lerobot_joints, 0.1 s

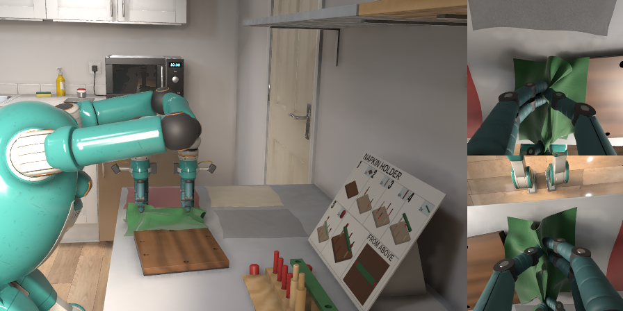R joints 125 42 -81 128 96 -81 25, 324 1 63, 1 0 -100, 4 100 0, 0, tips 0 -7 144, 12 3 146, -12 3 147. L joints 126 42 -87 101 -80 80 -7, 460 -6 62, 0 1 -100, -4 -100 0, 0, tips 0 7 145, 12 -4 146, -12 -5 146. Torso joints 357. Base. Camera 310 -1509 559, 18 96 -22, 98 -18 3
{"right_j1.pos": 125.4, "right_j2.pos": 41.7, "right_j3.pos": -81.3, "right_j4.pos": 127.7, "right_j5.pos": 96.4, "right_j6.pos": -81.1, "right_j7.pos": 25.3, "right_grip.pos": 0, "right_thumb_x.pos": 0.0, "right_thumb_y.pos": -7.1, "right_thumb_z.pos": 144.4, "right_index_x.pos": 11.5, "right_index_y.pos": 3.1, "right_index_z.pos": 146.0, "right_middle_x.pos": -11.5, "right_middle_y.pos": 2.8, "right_middle_z.pos": 146.5, "left_j1.pos": 126.3, "left_j2.pos": 42.1, "left_j3.pos": -86.6, "left_j4.pos": 101.2, "left_j5.pos": -79.6, "left_j6.pos": 80.5, "left_j7.pos": -7.4, "left_grip.pos": 0, "left_thumb_x.pos": 0.0, "left_thumb_y.pos": 6.6, "left_thumb_z.pos": 145.0, "left_index_x.pos": 11.5, "left_index_y.pos": -4.4, "left_index_z.pos": 146.4, "left_middle_x.pos": -11.5, "left_middle_y.pos": -4.7, "left_middle_z.pos": 145.8, "t1.pos": 356.6, "forward.pos": 0.0, "left.pos": 0.0, "turn_left.pos": 0.0}

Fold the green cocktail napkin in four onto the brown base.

{"right_j1.pos": 127.5, "right_j2.pos": 42.6, "right_j3.pos": -79.5, "right_j4.pos": 127.3, "right_j5.pos": 99.9, "right_j6.pos": -82.0, "right_j7.pos": 24.5, "right_grip.pos": 0, "right_thumb_x.pos": 0.0, "right_thumb_y.pos": 27.0, "right_thumb_z.pos": 119.5, "right_index_x.pos": 11.5, "right_index_y.pos": -23.9, "right_index_z.pos": 128.7, "right_middle_x.pos": -11.5, "right_middle_y.pos": -26.5, "right_middle_z.pos": 127.6, "left_j1.pos": 127.9, "left_j2.pos": 42.8, "left_j3.pos": -85.3, "left_j4.pos": 100.8, "left_j5.pos": -77.9, "left_j6.pos": 82.2, "left_j7.pos": -7.8, "left_grip.pos": 0, "left_thumb_x.pos": 0.0, "left_thumb_y.pos": -29.0, "left_thumb_z.pos": 117.9, "left_index_x.pos": 11.5, "left_index_y.pos": 24.4, "left_index_z.pos": 128.1, "left_middle_x.pos": -11.5, "left_middle_y.pos": 22.8, "left_middle_z.pos": 128.6, "t1.pos": 356.3, "forward.pos": 0.0, "left.pos": -0.2, "turn_left.pos": 0.0}
